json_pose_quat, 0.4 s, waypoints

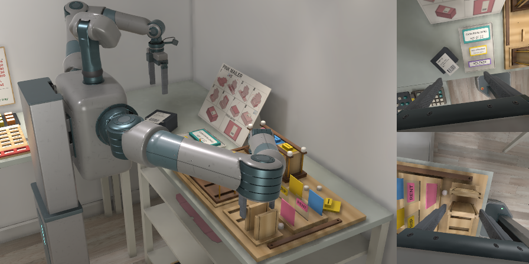R 460 -350 100, 0 0 -100, -100 0 0, 101. L 456 444 269, 0 0 -100, 0 -100 0, 128. Base. Camera -306 -1423 1040, 41 80 -45, 89 -46 -1
{"right": {"position": [0.460, -0.350, 0.100], "rotation": [0.001, 0.708, -0.706, -0.003], "gripper": 0.101}, "left": {"position": [0.456, 0.444, 0.269], "rotation": [0.000, 1.000, 0.000, -0.001], "gripper": 0.128}, "base": [0.000, 0.000, 0.000]}

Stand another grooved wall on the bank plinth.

{"right": {"position": [0.460, -0.350, 0.094], "rotation": [0.001, 0.710, -0.704, 0.001], "gripper": 0.061}, "left": {"position": [0.455, 0.445, 0.268], "rotation": [0.000, 1.000, 0.000, 0.000]}}
